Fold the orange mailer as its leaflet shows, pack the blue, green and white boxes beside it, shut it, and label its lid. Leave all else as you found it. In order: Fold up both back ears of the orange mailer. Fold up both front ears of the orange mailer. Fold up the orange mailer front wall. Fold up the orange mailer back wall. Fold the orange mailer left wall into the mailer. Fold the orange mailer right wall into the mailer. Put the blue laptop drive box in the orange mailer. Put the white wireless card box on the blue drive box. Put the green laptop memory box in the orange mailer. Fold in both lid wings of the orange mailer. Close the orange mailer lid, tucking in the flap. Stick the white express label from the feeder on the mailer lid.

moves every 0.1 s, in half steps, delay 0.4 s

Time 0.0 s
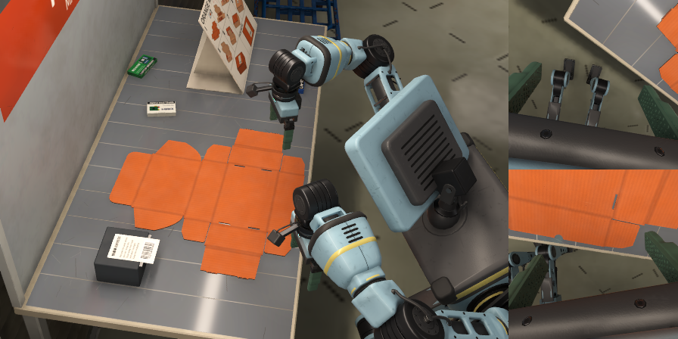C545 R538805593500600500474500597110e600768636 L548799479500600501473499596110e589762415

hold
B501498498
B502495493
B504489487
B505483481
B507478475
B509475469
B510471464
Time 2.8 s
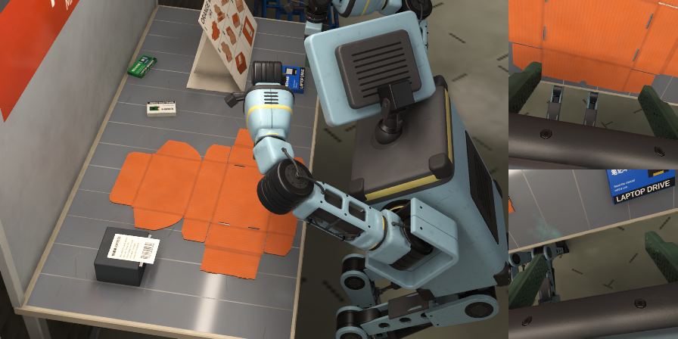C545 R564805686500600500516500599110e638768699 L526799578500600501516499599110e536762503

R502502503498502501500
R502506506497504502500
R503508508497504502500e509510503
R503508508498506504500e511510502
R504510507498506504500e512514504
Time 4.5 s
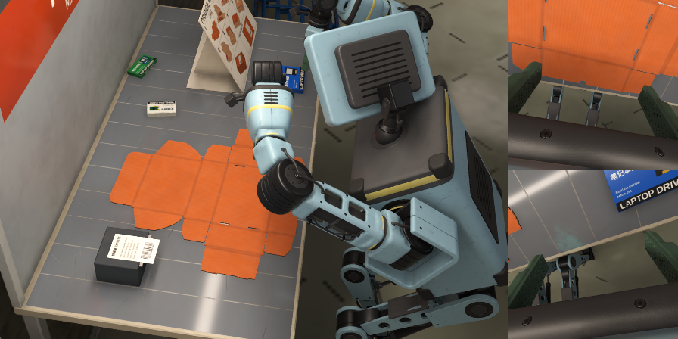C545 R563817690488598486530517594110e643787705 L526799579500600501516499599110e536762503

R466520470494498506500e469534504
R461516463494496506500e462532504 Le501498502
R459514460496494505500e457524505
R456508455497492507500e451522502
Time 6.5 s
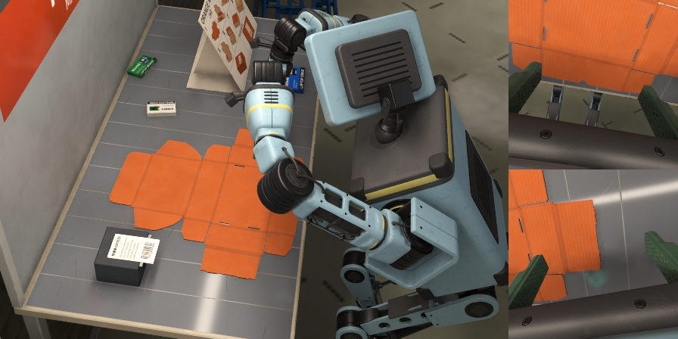C545 R528819650472596490505512599110e601791701 L526799579500600500516499599110e536762503

R492492491507498503500e493480493
R494492494507500503500e493484493
R497494495507500503500e497484495
R498496497
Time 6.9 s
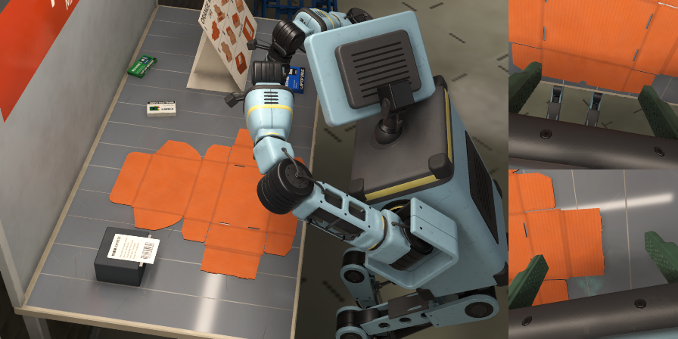C545 R526817647469595496503505600110e598785699 L526799579500600501516499599110e536762503

hold
hold
hold
R482520488506468494460 L529496536526490478460
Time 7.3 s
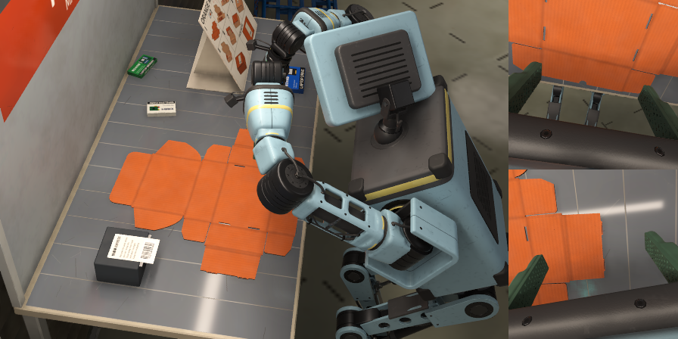C545 R524815646467595501502500600110e597781697 L526799579500600501516499599110e536762503

R462538475511436488460 L558488572549480455460
R452546472512426485460 L563472580557474445460
R453544473512426485460e447508471 L560452575556470441460
R457542476513426487460e442508464 L553432565553468436460
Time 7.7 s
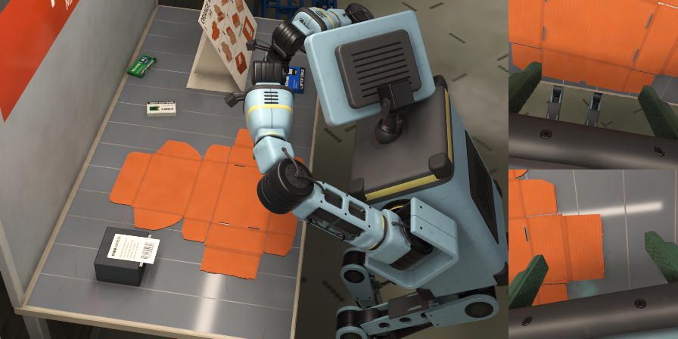C545 R522818644471596498485497599101e595782697 L530798584511598514510485598095e535763502

R457542476513426487460e443510461 L543416558548466432462
R454544475512426485469e441510455 L528404549544466429500
R456544477512426485500e439510449 L510394539542464426500
R456544477513426487500 L492390527539464421500
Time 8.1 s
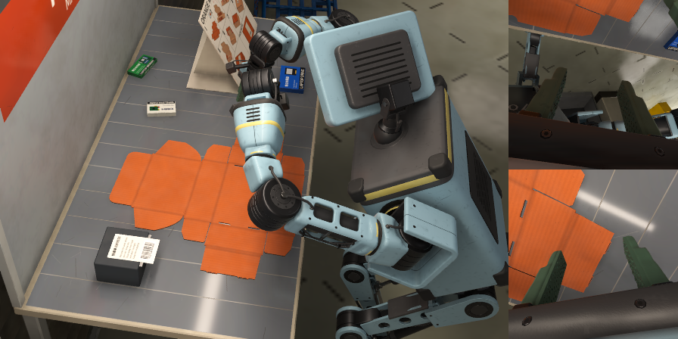C545 R513827639482598494440494580051e582784690 L541789598540576551479454586044e530775498

R458540480511430488500 L475388517535466419500e493544478
R475526488507456493500 L455392508531468417500e496538476
R492508496 L438398501528468416500e497532478
L421408490527466415500e499526474
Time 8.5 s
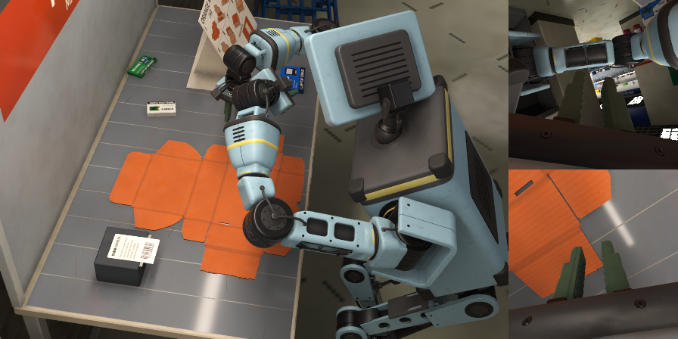C545 R502838633498600498404499528020e569787679 L543764607551523583428459556021e527785494

L404426482526468413500e502522470
L387442472523468412500
L377466467519466410500
L367488456519464410500
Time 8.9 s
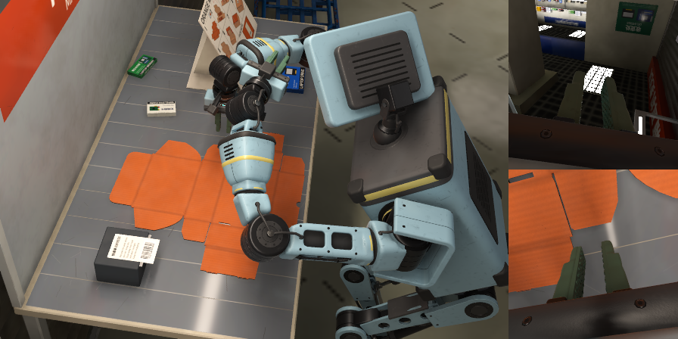C545 R500840632500600500401500516020e565789674 L531745607533483593406499533021e527792489

L361512447518462411500
L356540433516458412500
L359562423513454415500
L388572430508458430500
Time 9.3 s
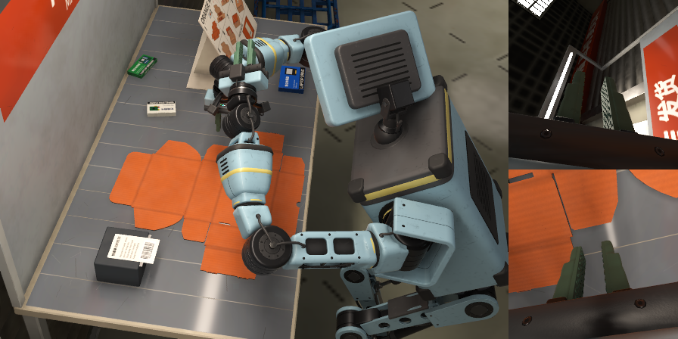C545 R500840632500600500401500516020e565789674 L504737599488460591419557514021e528791480

L418570442502466446500
L431572447499470452500
L437572449499470455500
L446582447499470455500
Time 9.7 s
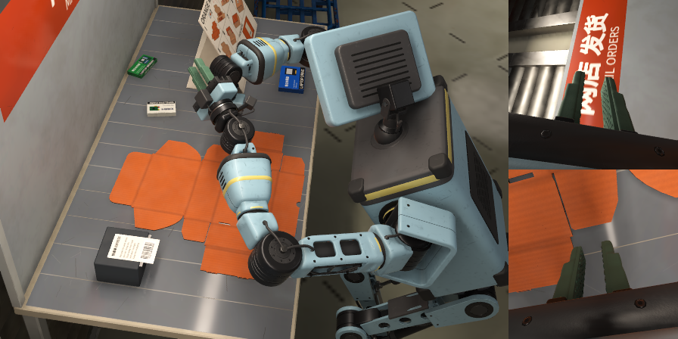C545 R500840632500600500401500516020e565789674 L475749584440474575464593503021e532784471

L453592445495472453500
L458596444493472454500
L463596445493472454500
L478604450491474451500
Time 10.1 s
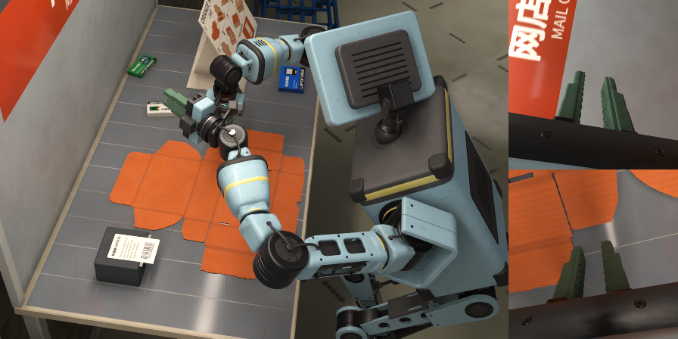C545 R500840632500600500401500516020e565789674 L462766572419499559498600499021e534781468

L491608451487476448500e501492504
L499608452485478450500e498494508
L505602453487480451500e493504512
L513582465487486458500e495502511
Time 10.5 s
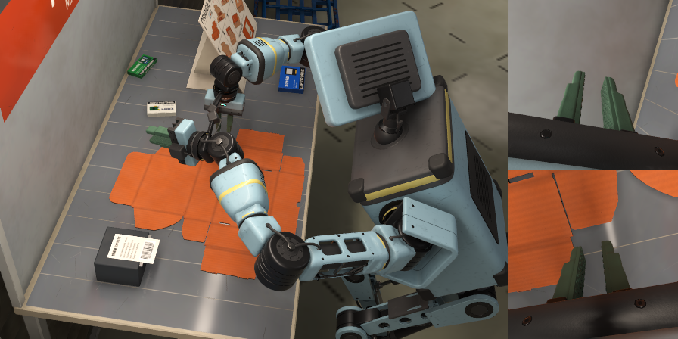C545 R500840632500600500401500516020e565789674 L454788560415533541534594497021e535781467

L520560477490492468500
L524548482491494472500
L523544480491494472500
L524546482491496472500
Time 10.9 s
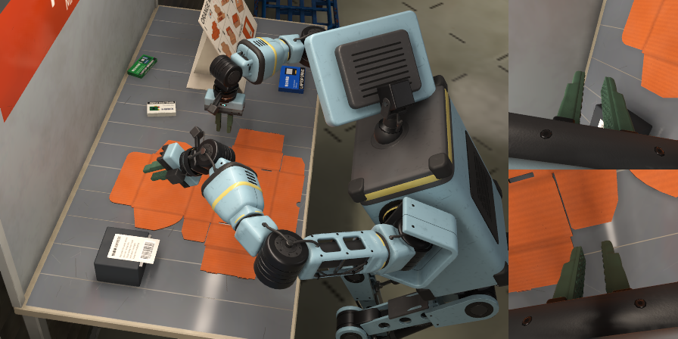C545 R500840632500600500401500516020e565788674 L456809550427564524565575495021e534781469

L524546482491496472500
L525544481491496472500
L527544482491496472500
L532538483491500472500
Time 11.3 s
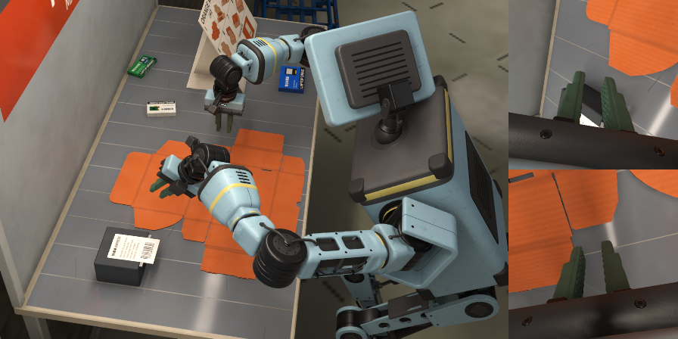C545 R500840632500600500401500516020e565789674 L462821545444581516582557494021e533782470

L539528483490502471500e499496506
L542522484490504471500
L542522484493504471500
L542526484493504471500
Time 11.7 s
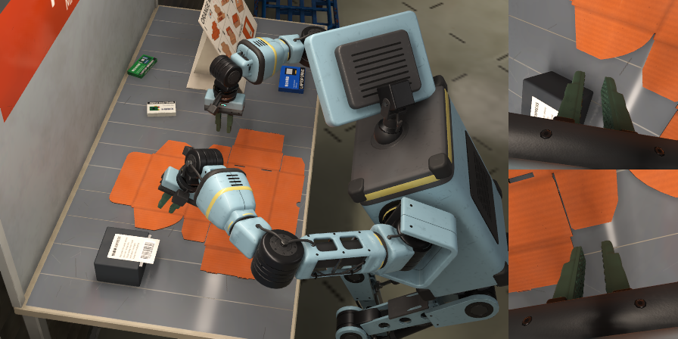C545 R500840632500600500401500516020e565789674 L467829542460591510591541492021e532784471

L541524482493504471500
L544522483490504471500
L540520485491504472500
L523512492496502483500
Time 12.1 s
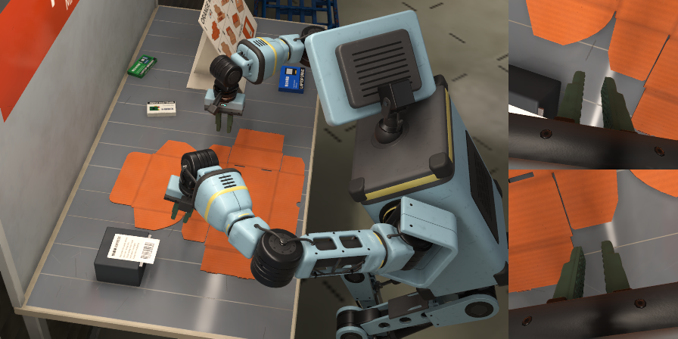C545 R500840632500600500401500516020e565788674 L477834538481598505597519487021e532785472

L508504497
hold
hold
R499544506500490500500 L497524495500504500500
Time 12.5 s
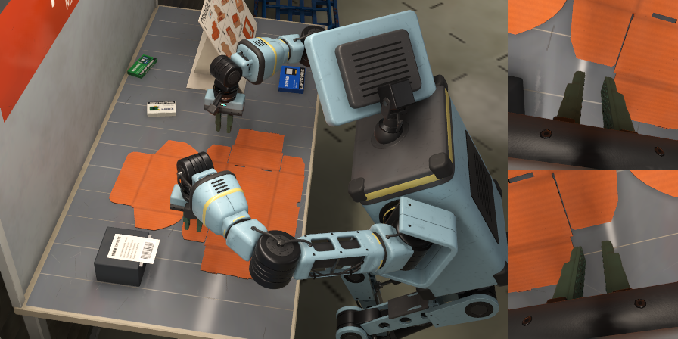C545 R500840632500600500401500516020e565788674 L485838535500600500599500484021e531787472

R499584510500484500500 L495548489500510500500e498518494
R500576507500488500500 L494560487500512500500e501520490
R499538498500496500500 L496552486500510500500
R498512487 L499540491
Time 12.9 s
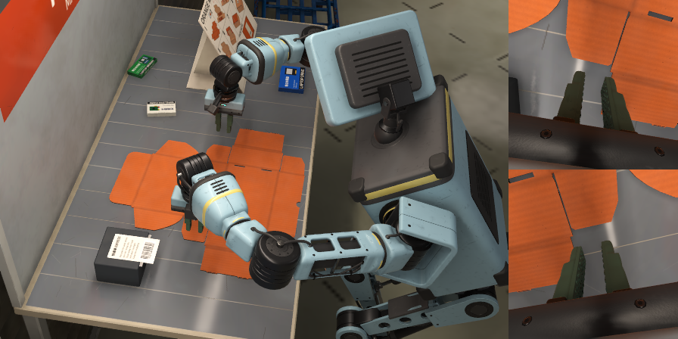C545 R500846633500600500401500511020e565790675 L485842534500600500598500482021e531788472

R497504481 L500528500
R497502485 L501514512
L502510521
R498502497 L503510522
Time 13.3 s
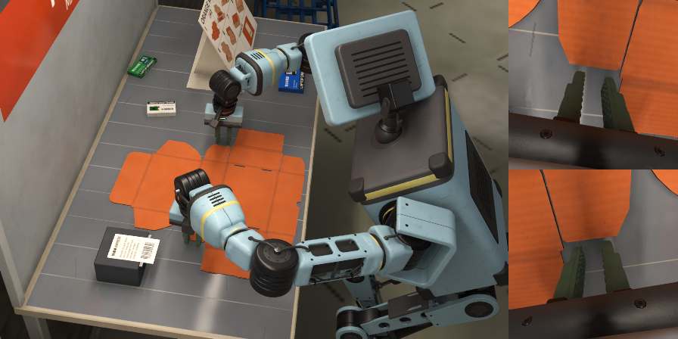C545 R500854633500600500400500508020e564795675 L484851532500600500597500477021e531792470

hold
L503510519503502501500
hold
L505508518
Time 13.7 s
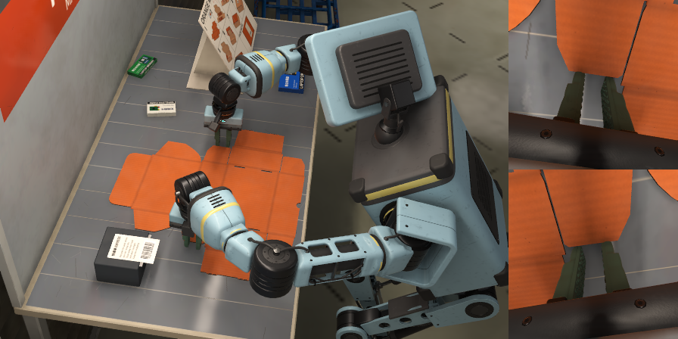C545 R500854631500600501400500508020e564795674 L484852532500600498597500477021e531793472

R497500495498498508500 L504504517507502507500
R498498494499498517500 L504500517509502518500
R499496496500498524500 L504498517510502522500
R498496494500500524500e521494524 L504496517512498521500
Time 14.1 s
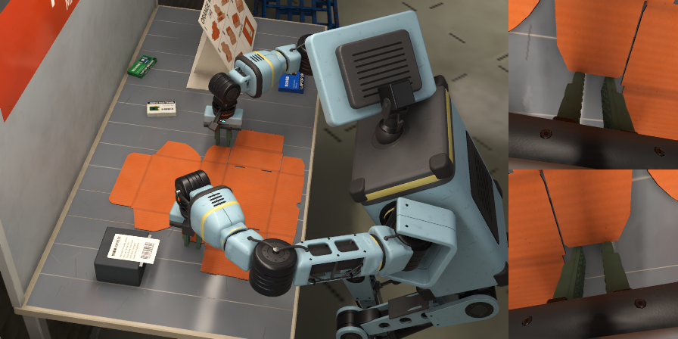C545 R500854631500600501400500509020e564795674 L484852533500600498597500477021e531792472

R501494494499514517500 L506496516509486513500
R502492492497526507500 L506492513506474506500e499490503
R499484491497518495500 L503484512502482496500
R499476488494506487500 L502476513504496488500
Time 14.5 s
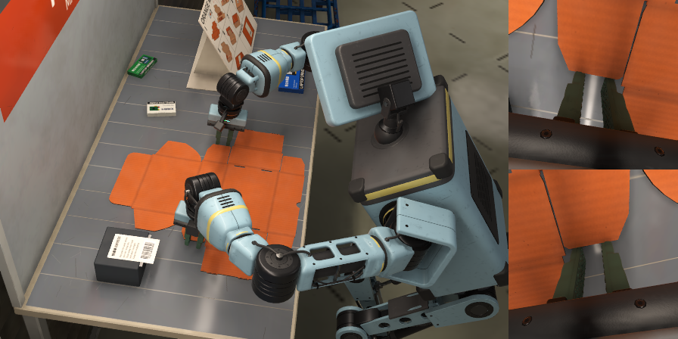C545 R500853632485599503402485509020e568794679 L484851533485599501596515478021e533792466

R497470481487498484500 L503470519507504481500
R497466473482492483500 L503464527512506478500
R493460461481490486500e484484477 L505460540514508481500
R492462448482490491500 L507462553516508487500
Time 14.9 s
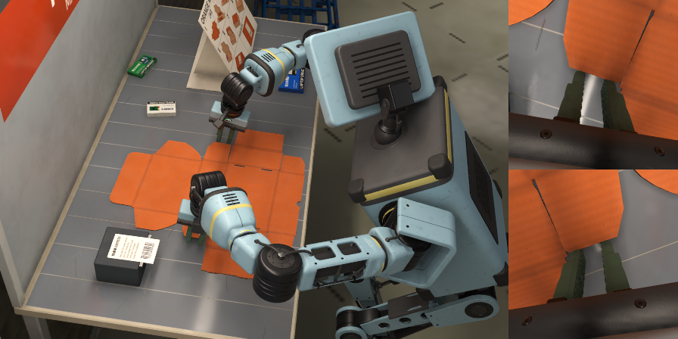C545 R500849631489599503403489522020e567793678 L484848534489599501599511490021e533790467

R489470430482494498500 L511470570516506492500
R487482420479500502500 L513482580518502495500
R486504418478500503500 L514504585524500496500e490514528
R488528424474500505500 L512528576527500497500e492524517
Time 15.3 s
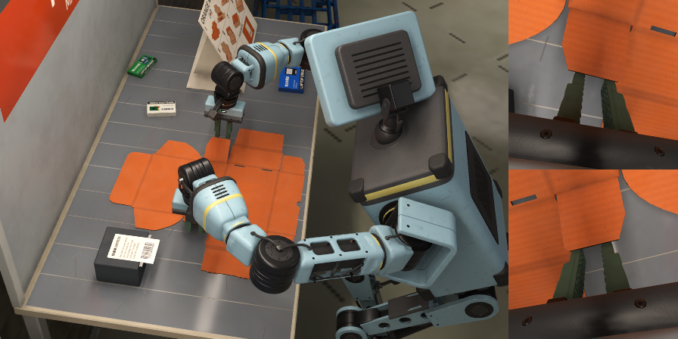C545 R498841622498599490401500516020e563790673 L486839543501599510599500484021e531789473

R489544440474500505500 L508544559526500495500
R492550460476500504500 L506548542524500496500
R496542476484500501500 L503540522516498499500
R499524491491500501500 L501522509507500500500
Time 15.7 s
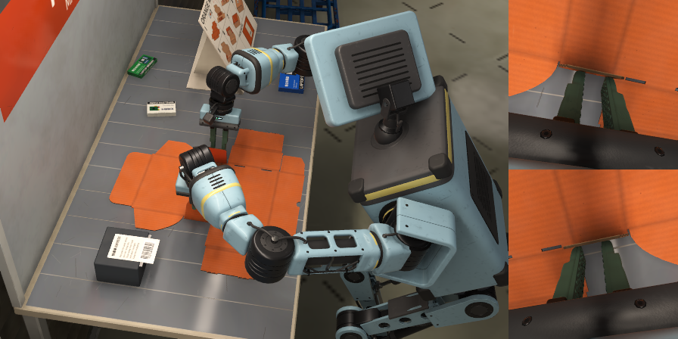C545 R496843605495596473401500516020e559794668 L488842560504596527599500484021e528792479

R501510497 L501510502
R500504500 L501504502502500499500
L500502500
hold
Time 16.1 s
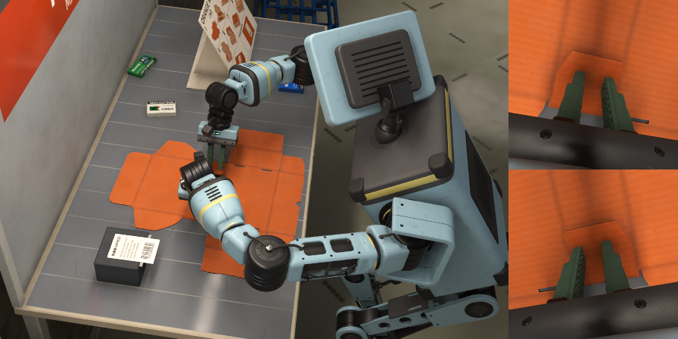C545 R495850601494593463401500516020e559802668 L489849564506593536599500484021e528799479

hold
hold
hold
R499496503503500501500 L499496498498500501500
R502476513513500498500 L497476488488500503500
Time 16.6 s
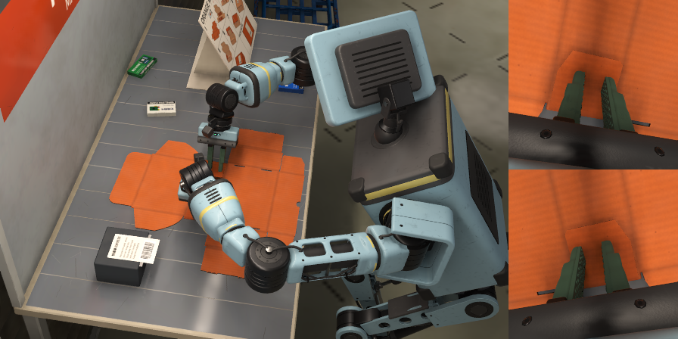C545 R495851601494593463401500516020e559802668 L489849565506593537599500484021e528799479

R505456526524500496500e494452487 L496456476476500504500
R508450540530500494500e497444488 L495450460469500504500
R509458549533500495500e496450486 L493458450467500505500
R506472544530500494500 L492472455470500506500
R506484537526500495500 L494486463474500505500e501470512
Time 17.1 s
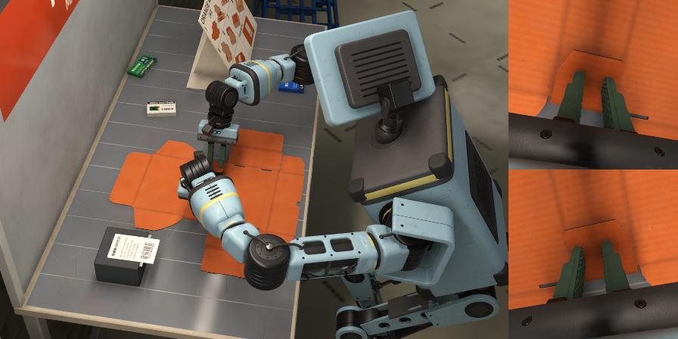C545 R495846604495596472401500516020e559797667 L489844562505596529599500484021e528795480

R506492537519500497500 L494494463479500502500e506478501
R507498539513500498500 L493498461487500502500e502486496
R505500526509500499500 L495502474491500501500
R501500509
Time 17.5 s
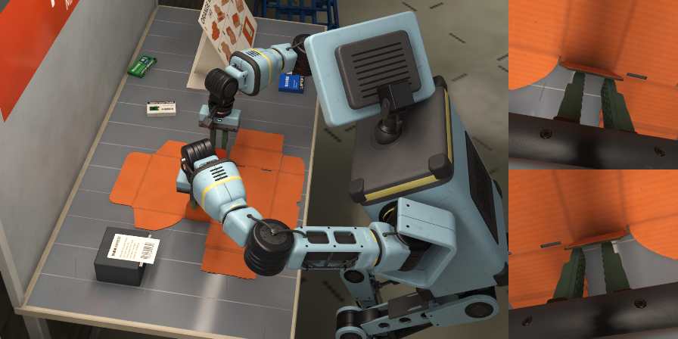C545 R497839613499600493401500516020e558788664 L487838552501600507599500484021e529787483

hold
hold
hold
R552502506 L549502479
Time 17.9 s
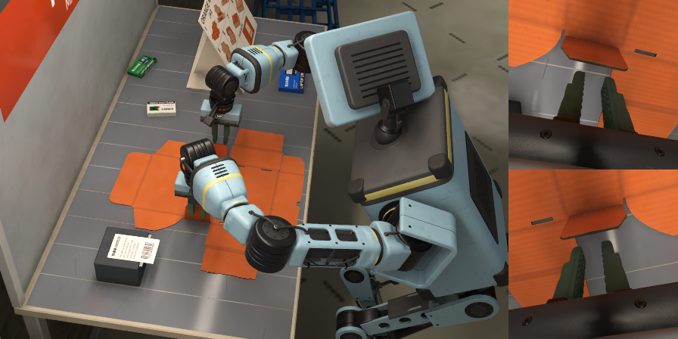C545 R498838619500600500401500515020e559787665 L486837547500600500599500484021e529785482

R604504512 L599502458
R626500512e562496579 L619498447e535492405
R626502512e563490569 L617500448e537494415
R624504513 L615502449e538498424
R624506513 L615504449501500497500e542498426
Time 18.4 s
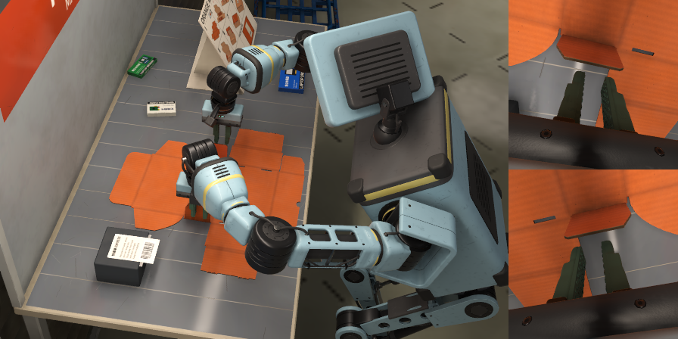C545 R509839620500600500401500516020e564788673 L496838542500600499599500484021e532785473

R626504512 L618502450
R618502510500500500500 L610502453
R572502507 L566502470
R524500503 L522500490
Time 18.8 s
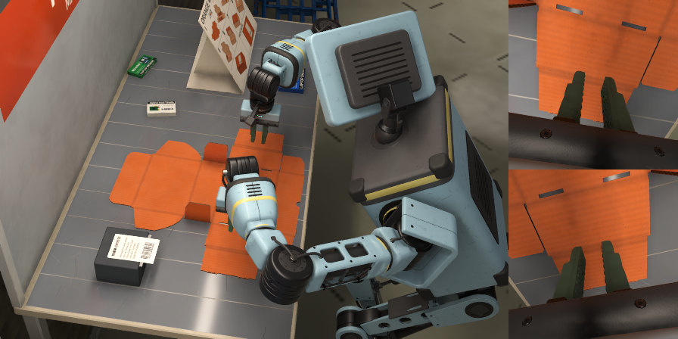C545 R532839622500600500401500515020e578786687 L518838532499600500599501484021e540784455

hold
L500500500
R503508501500502500500 L502506499500498500500
R504546499500510500500 L501544494500490500500
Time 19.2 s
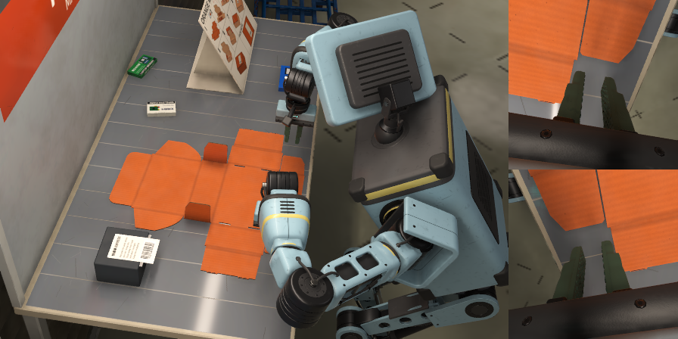C545 R552840624499600500401499515020e586787693 L537838524499600500599501484021e546785447

R504580499500516500500 L502580492500484500500e498532494
R502570499 L501570494
R501538497500504500500 L502536499
R499514488 L502512511
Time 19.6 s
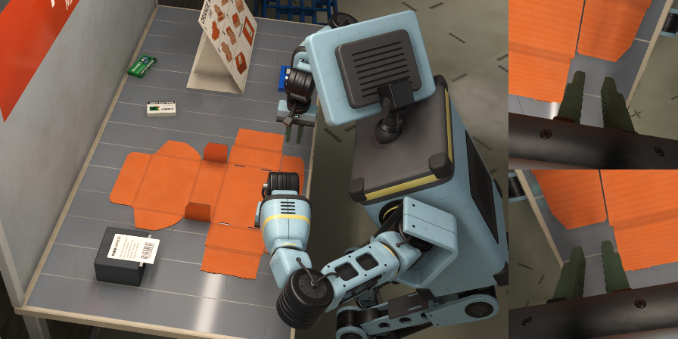C545 R552841624499600500401499517020e586789694 L536840524499600500599500486021e546787447

R498508479 L502504518
L501504516
R497510485
L499504510504498499500
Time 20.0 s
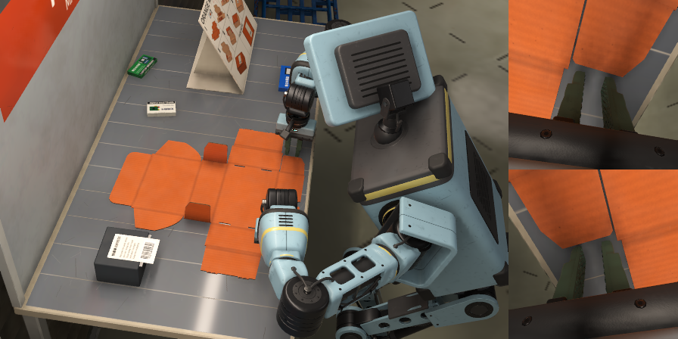C545 R553853624500600500403500524020e585794693 L537852523500600500600500492021e545790447

hold
R497508485494500499500 L499502510503500498500
R497504485493500493500e494494494 L499500510503500491500
R498500487490500485500e493494493 L499498510503500483500
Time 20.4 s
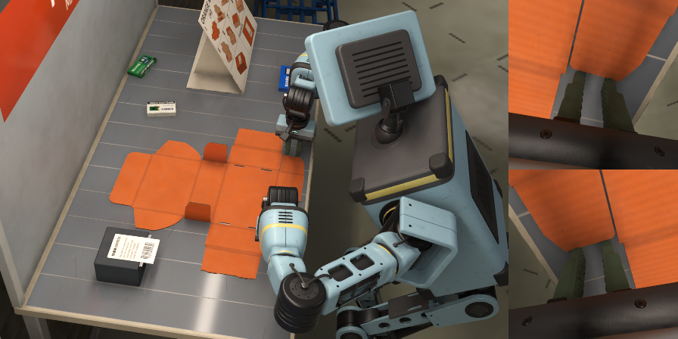C545 R553853623500600502403500523020e583794692 L537852524500600498600500491021e544790448

R498498487488500479500e491502494 L499496510503498479500
R498496487488498479500e486510490 L501496509502502477500
R496494486493486486500e484506491 L499494510502516484500
R496492486494474494500e485500488 L498490511503526493500
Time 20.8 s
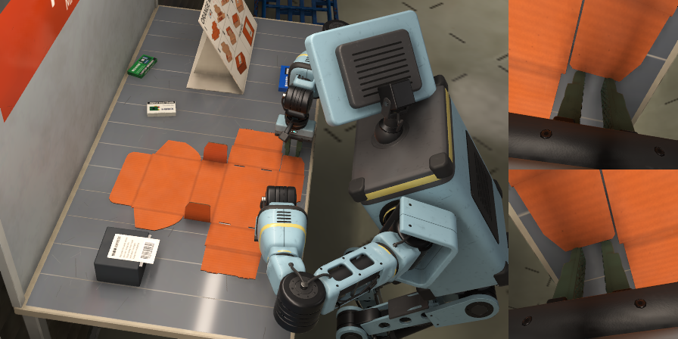C545 R553853623505600502403504523020e583792692 L537852524505600498600495492021e543790449

R497484488496480505500 L499484510505518504500
R498478487494492513500 L502478513509506511500
R499470481492500520500 L505470518516500516500
R497464473487504523500 L506464527519496518500
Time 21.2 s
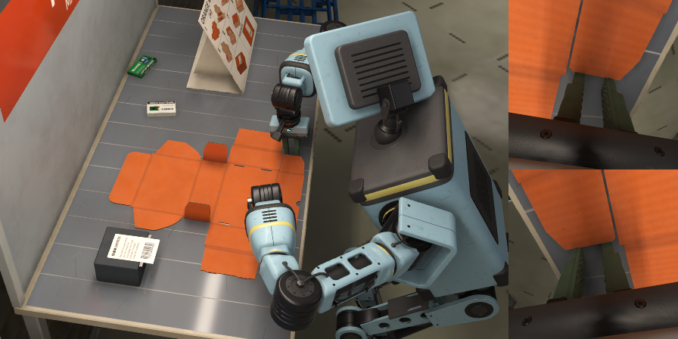C545 R553852623518598500403518516020e580793690 L537851524517598495597482484021e541791451

R495460460485506520500 L510462539519494514500e507476496
R493462447483508514500 L511462553520492508500
R490472432481504508500 L511470567520496501500
R489482418481500503500 L513480580519500497500
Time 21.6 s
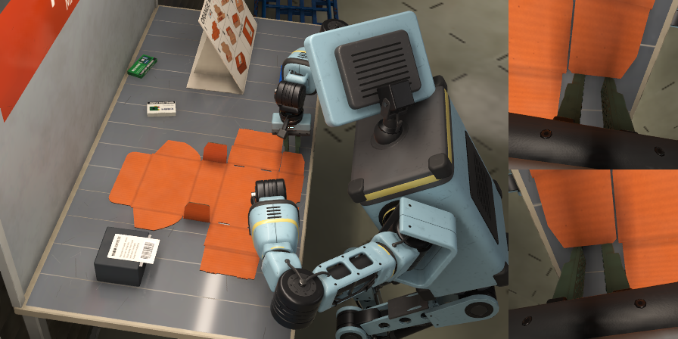C545 R552845621505600497401505512020e583790692 L537844527506600501598495481021e544788449

R485504416478500503500 L512504583524500496500
R485528423474500505500e471522478 L512528576527500497500
R490544442474500505500e488534496 L508544559526500495500e488536511
R495550460476500504500e498542504 L506546542524500496500e497536499
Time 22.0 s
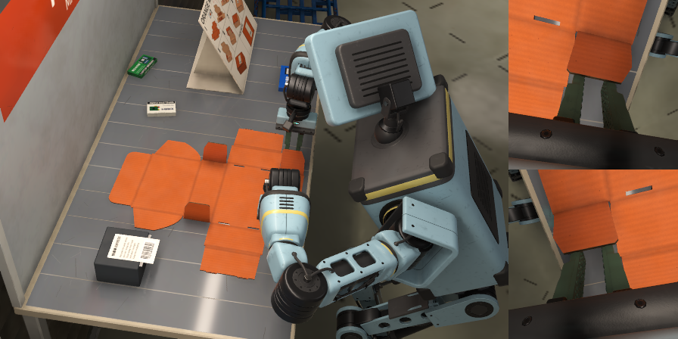C545 R551839609498599486401500516020e578788687 L539838538502599514599500484021e540785454

R496538476482500502500 L504536524516500499500
R498524489 L503524508507500500500
R501510497 L501512502
R500504500498500501500 L500504500502500499500
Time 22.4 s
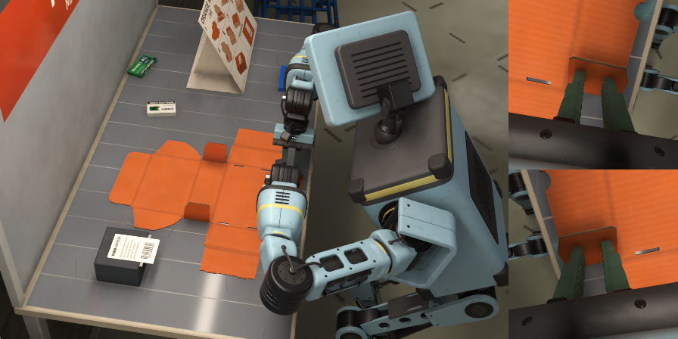C545 R548846594495595469401500516020e574795685 L541845553505595531599500484021e537792458

hold
hold
hold
hold
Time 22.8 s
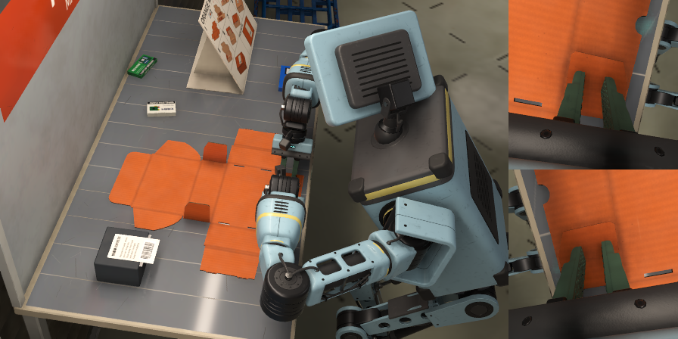C545 R548850592494593463401500516020e574798686 L542849556506593537599500484021e537794457

hold
R501498502503500501500 L499498498497500499500
R502478513513500498500 L497478488487500502500
R503456527524500496500 L495456474477500506500
R508450540530500494500 L495450460470500506500
R509458549533500495500 L492458452467500505500
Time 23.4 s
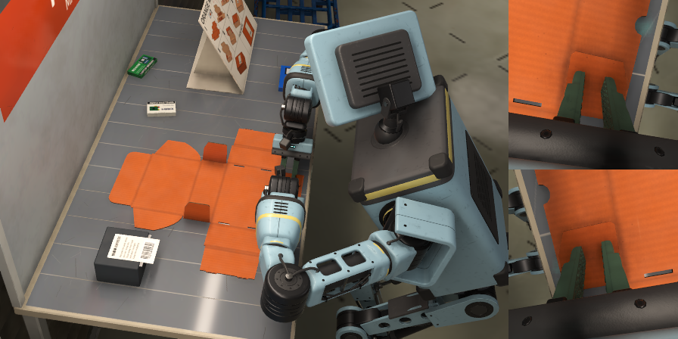C545 R548850592494593463401500516020e574797686 L542849555506593537599500484021e537794458

R507472546530500494500 L492474455470500506500
R506484537526500495500 L494486463475500502500e502470511
R506492537519500497500 L494494463479500502500e506476501
R506496537515500497500 L493498461485500503500
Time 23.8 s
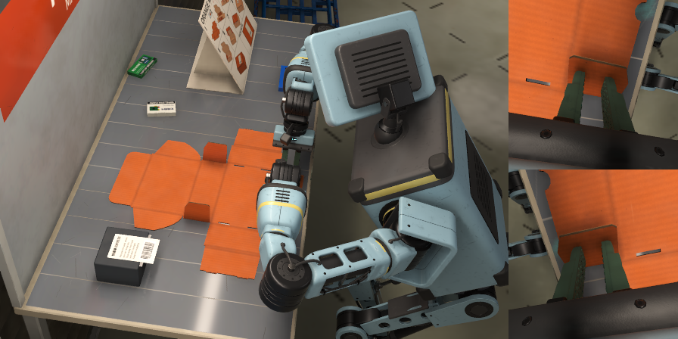C545 R549841598497598480401500516020e573788683 L541840549503598520599500484021e537785460

R505500526509500499500e509492506 L495500474
Re505494504
hold
hold
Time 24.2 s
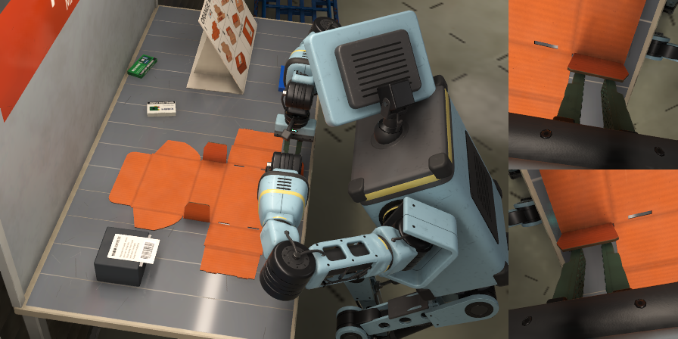C545 R550838607500600497401500516020e574784683 L539837540501600502599500484021e538780460

R502506499500500500540 L483464511498500501540
R503512498500500500540 L465436523500500500540
R503516498500500500540 L457458555504500499540
R502516499500500500540 L455496581509500499540e472496567
